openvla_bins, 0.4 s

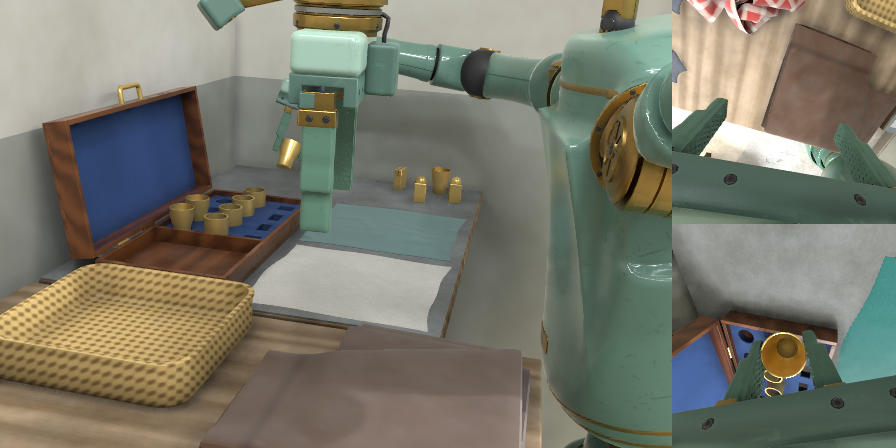R -86 -138 1453, -36 93 9, 93 35 12, 38. L -5 -24 593, -5 95 29, 14 -28 95, 110. Base. Camera 411, 5 -95 -29

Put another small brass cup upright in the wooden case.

117 126 117 165 103 114 84 128 128 128 128 128 128 255 128 128 128
